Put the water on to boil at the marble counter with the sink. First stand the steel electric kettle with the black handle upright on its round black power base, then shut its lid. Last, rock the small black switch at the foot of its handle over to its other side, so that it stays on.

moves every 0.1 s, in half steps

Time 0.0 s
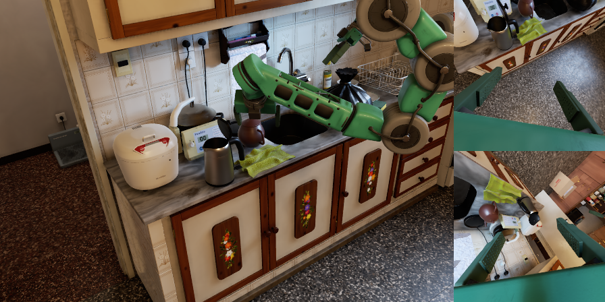C529 R588616629431567472506467406104e663573557 L511623515507581558598503483104e593602454

hold
B500500502
B501499508
B503498517
B504497527
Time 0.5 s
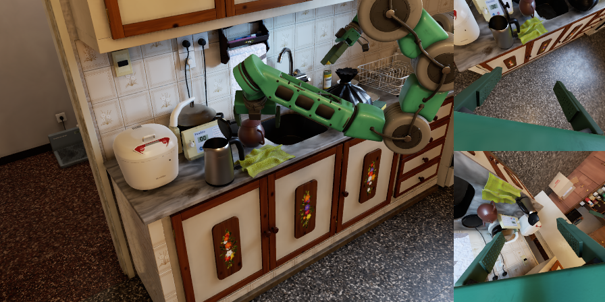C529 R585616628432567471508467406104e662573558 L511623513506581558599503485104e594602454

B506497535
B507496543
B508495550
B509494558
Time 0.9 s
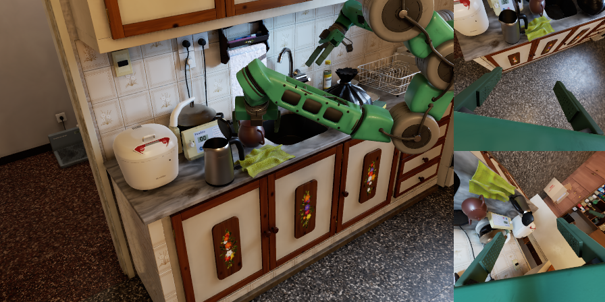C529 R569616626436567463519467407104e653573565 L509623503499581559600503497104e598602454

B510494565
B511493570
B512493576
B513492580
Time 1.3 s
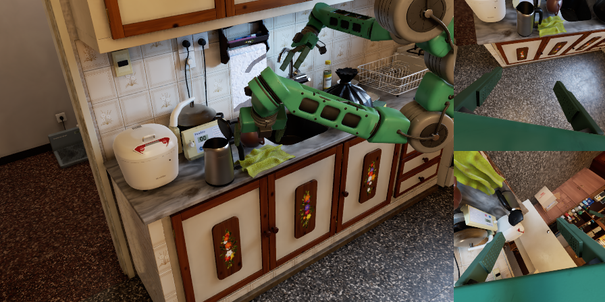C529 R544616618444567451537467413104e638573575 L508623485488581557599503516104e605602454

B514492583
B514492585
B514492588
B514492588
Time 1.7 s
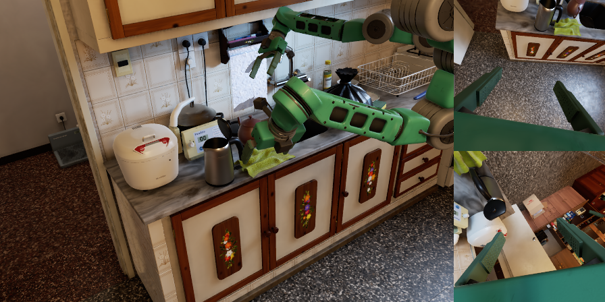C529 R515616601458567439557467425104e617573582 L512623463474581553592503540104e614602457

B514492587
B514492587
B514492585
B513492582
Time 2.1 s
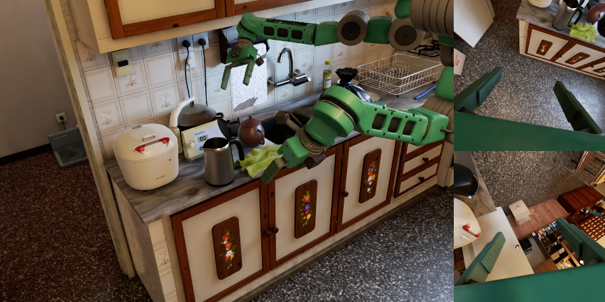C529 R491616577474567431574467441104e594573583 L522623443462581545579503561104e622602462

B512493577
B512493573
B511494567
B510494561
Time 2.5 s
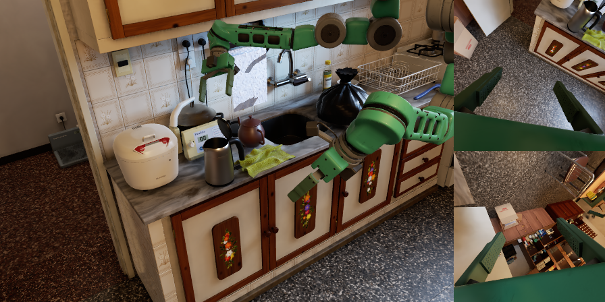C529 R475616552489567427584467457104e575573580 L533623428454581536565503576104e628602467

B509495554
B507495546
B506496539
B504497530
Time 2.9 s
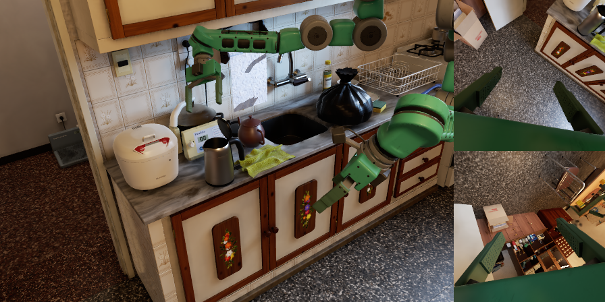C529 R468616535499567426589467469104e563573576 L543623420449581529554503584104e631602472

B503498521
B502499512
hold
hold
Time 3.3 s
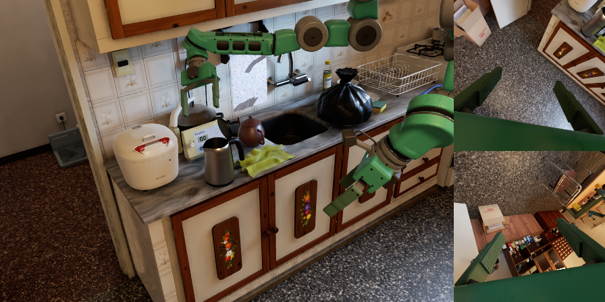C529 R466616529502567426591467473104e559573574 L546623417448581527550503587104e632602473

hold
hold
hold
R500502500 L500502500
R500510500e500510500 L500510500e500510500
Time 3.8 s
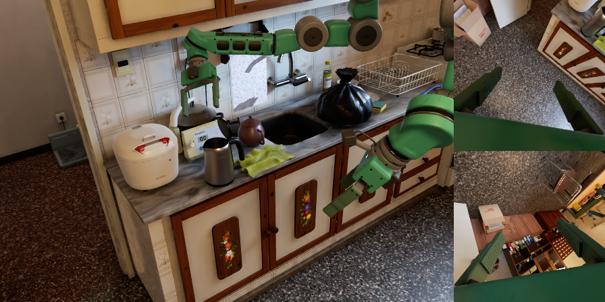C529 R466616529502567426591467473104e560573575 L546623417448581527550503586104e632602473

R500522500e500522500 L500522500e500522500
R500536500e500536500 L500536500e500536500
R500546500e500544500 L500546500e501542502
R500554500e500548500 L500554500e501548502
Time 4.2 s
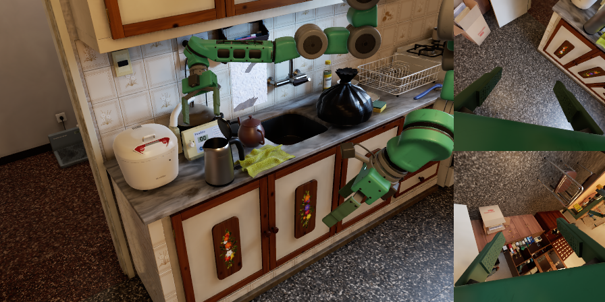C529 R466624529502567426591467473104e560579575 L546631417448581527550503586104e632608473

R500554500e500548500 L500554500e501548502
R500552500e500548500 L500550500e501548502
R500548500e500548500 L500546500e500548500
R500548500e500550500 L500548500e500548500
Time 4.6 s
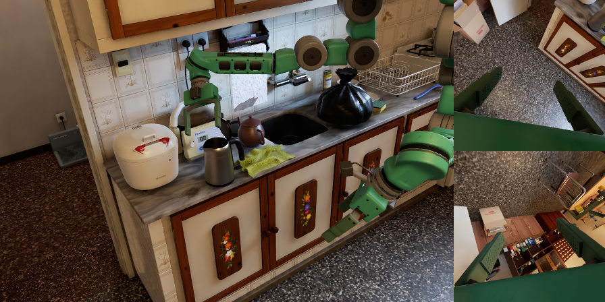C529 R466635529502567426591467473104e560589575 L546641417448581527550503586104e632618473

R500546500e500548500 L500548500e500548500
R500546500e500548500 L500546500e500548500
R500544500e500546500 L500544500e500548500
R500548500e500548500 L500548500e500548500
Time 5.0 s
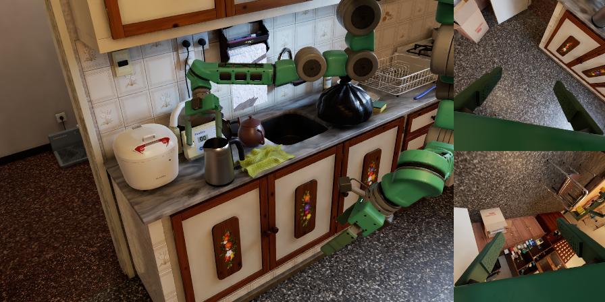C529 R466644529502567426591467473104e560598575 L546651417448581527550503586104e632627473

R500548500e500548500 L500550500e500548500
R500548500e500548500 L500548500e500548500
R500542500e500546500 L500542500e499546498
R500534500e500542500 L500532500e498544496
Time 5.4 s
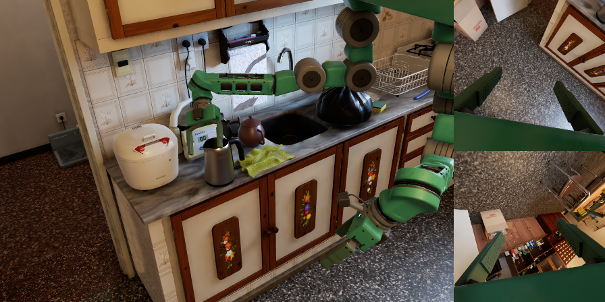C529 R466653529502567426591467473104e560608575 L546660417448581527550503586104e632637473

R500520500e500528500 L500520500e498530496
hold
hold
hold
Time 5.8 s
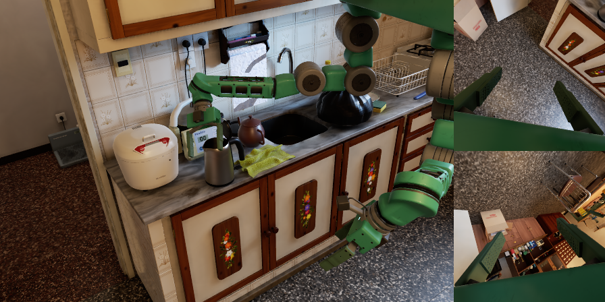C529 R466655529502567426591467473104e560612575 L546662417448581527550503586104e632641473

hold
hold
R504500505501498502460
R510500511503494505460e510510502
R518500523504490513460e520522504 Le499504498
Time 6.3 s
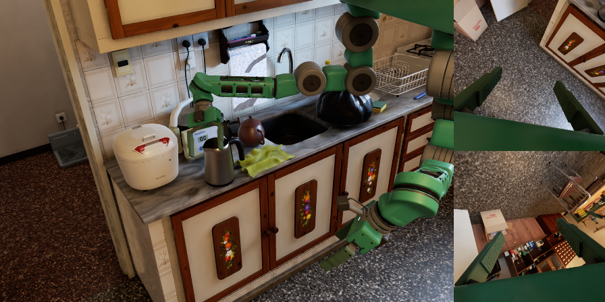C529 R467655530502568426592469474103e560612575 L546662417448581527550503586104e632641473

R526502532505484520500e529524506 Le500500500
R537498544507478528460
R544498554509474533460
R555500567512466539467
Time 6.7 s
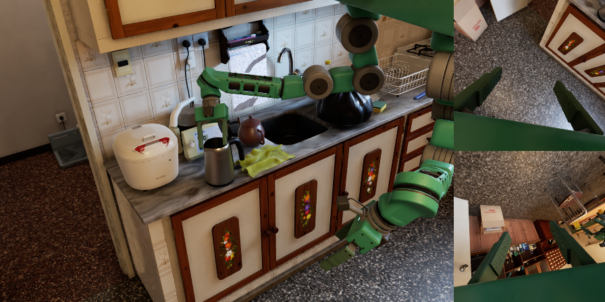C529 R474654538499571430598487486071e568616576 L546662417448581527550503586104e632641473

R562502577515460544500 L500500500
R563502585517456549500
R564502587520454550500
R561504588522450549500
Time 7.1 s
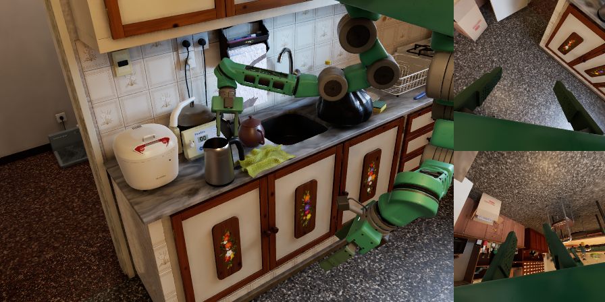C529 R486655555493578438597520515047e582619577 L546662418448581527550503586104e632641473

R555506587521450548500
R547510584523448547500
R545512583524448544500
R537514582525446543500
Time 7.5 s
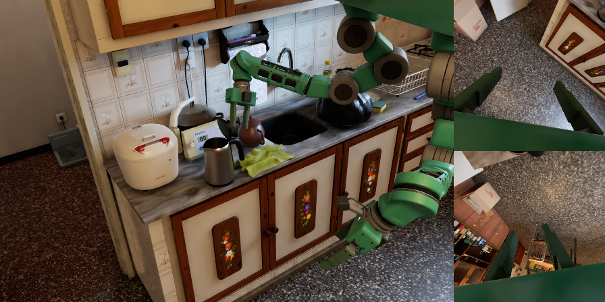C529 R496656571487583447574544551047e592623575 L546662417448581527550503586104e632641473

R533516582527446542500
R527520578528446540500
R523522575529446537500
R516524574531444536500
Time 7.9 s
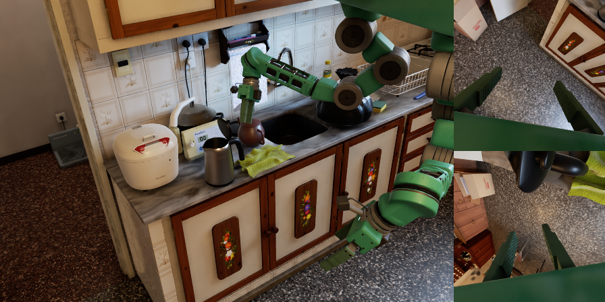C529 R502660587480588457536548580047e596628574 L546662417448581527550503586104e632641473

R512524574531442536500
R506528573532442534500
R501528571533442531500
R495530567534444528500
